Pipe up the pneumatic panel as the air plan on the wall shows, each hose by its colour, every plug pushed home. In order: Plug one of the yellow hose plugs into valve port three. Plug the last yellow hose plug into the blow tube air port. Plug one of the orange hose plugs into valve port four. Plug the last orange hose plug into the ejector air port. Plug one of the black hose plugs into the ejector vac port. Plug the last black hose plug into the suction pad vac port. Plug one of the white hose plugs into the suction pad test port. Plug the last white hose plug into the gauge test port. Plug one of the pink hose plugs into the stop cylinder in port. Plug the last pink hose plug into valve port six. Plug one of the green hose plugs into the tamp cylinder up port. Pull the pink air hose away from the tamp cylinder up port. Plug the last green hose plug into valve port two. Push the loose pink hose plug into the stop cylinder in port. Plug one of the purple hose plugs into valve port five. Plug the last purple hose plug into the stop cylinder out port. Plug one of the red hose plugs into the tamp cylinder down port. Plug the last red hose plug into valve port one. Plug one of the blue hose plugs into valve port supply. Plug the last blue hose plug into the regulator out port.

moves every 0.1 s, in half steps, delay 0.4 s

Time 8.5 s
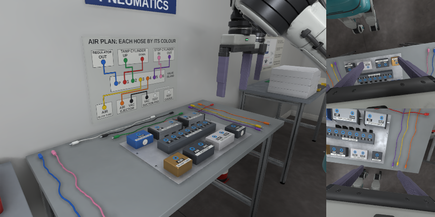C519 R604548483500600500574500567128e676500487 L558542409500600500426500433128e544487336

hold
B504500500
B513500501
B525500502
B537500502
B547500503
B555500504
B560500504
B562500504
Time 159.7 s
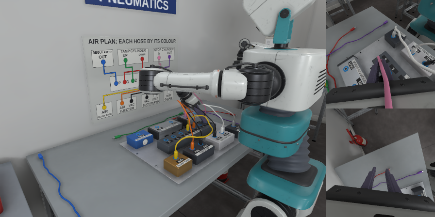C519 R624576566500600500520500402035e690527535 L558603496559580513522500403013e492534418

hold
hold
hold
R474506499500492497500 L478484491
R443512498502484496500 L454468482
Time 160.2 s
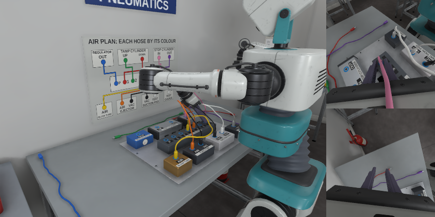C519 R624576567500600500520500402035e690527535 L558603496559580513522500402027e492534418

R418516491503478490500e428486534 L435456476
R406520488505474486500e408484537 L425448476500498500508
R402522489506474485500e392486533 L419446498498490504500
R402524486508474484500 L420448523496482508500
R402522489511472484500 L428454541495476514500
R400522490511472484500 L434460549494470515500e511452522
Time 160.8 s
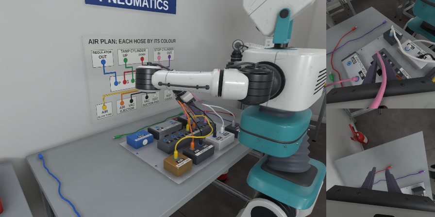C519 R610579565505600501533499406035e674524543 L547595492558580514523500403027e489530409

R401524491512472483500 L438466544494468515500e512454519
R400524493515472484500 L439470536494466515500
R400526493515472484500 L443476520492466513500
R401526494516472485500 L445476506493466510500
R402526493518472487500 L446480488494466509500
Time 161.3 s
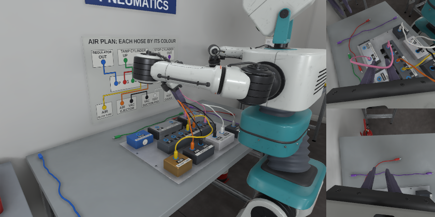C519 R582585562520597513557499418035e640522546 L527582500546586522543500410035e490519411

R404526489519470486500 L446482471494466509500
R406528485520470487500 L447486452493466508500
R409530486520470490500 L448490441492466506500
R415538483518472491500 L452492429491466504500
R428546484517474492500 L452494419491466504500e497480422
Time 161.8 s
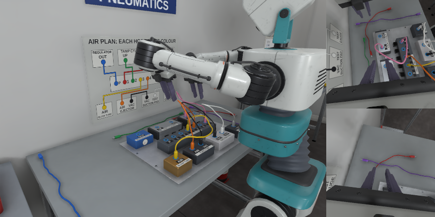C519 R555592560529590533576499435035e607525534 L511576502528592528570500429035e490512406

R454542489512482496500 L450496413492466503500
R480534497506492501500 L453498410492466503500
R494522502 L456500411488466504500
R500512500 L455502414488466504500
R501504502 L454504415487466502500
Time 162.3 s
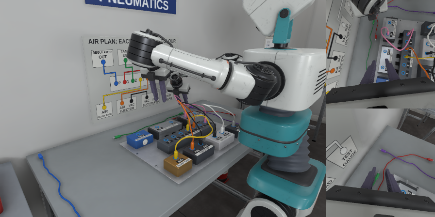C519 R533603555527579554590499457035e587534516 L497573483514595529590500456035e489507386

L456506415486466501500
L457506420486466501500e511502454
L460506423486468501500
L461506424484468499500
L464506425484466499500
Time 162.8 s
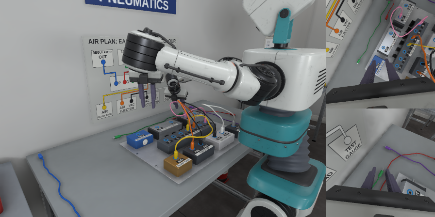C519 R531606555526579556591500458035e587536515 L484573458503597522599500488035e490510367

L466506428486466498500
L468506431488468497500
L471504434488468497500
L476502441490470497500
L484500455493478498500
